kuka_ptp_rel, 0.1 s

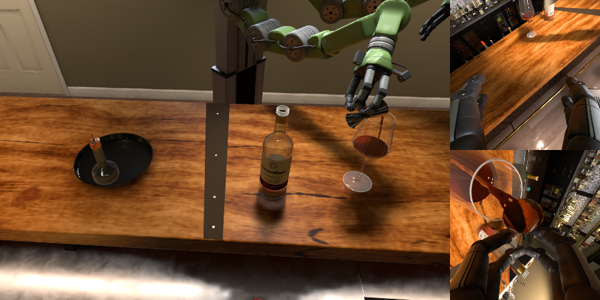R joints 2 60 29 40 -7 -121 63, 730 -404 1368, 29 -75 -60, 59 -36 73, 13, tips 19 -16 146, 18 14 146, -18 5 143, -18 -6 143. L joints 23 50 43 33 120 -148 69, 673 225 1345, 27 -75 -60, -95 -12 -28, 126, tips 18 74 147, 18 -74 147, -18 -74 147, -18 74 147. Torso joints 821. Camera 1018 -1071 1851, -56 48 -68, 66 75 -1

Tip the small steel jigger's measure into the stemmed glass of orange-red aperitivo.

R: PTP_REL {A1 -1.02, A2 0.23, A3 -1.12, A4 -0.43, A5 -4.63, A6 1.70, A7 -1.85}
R: GRIP(0.5)
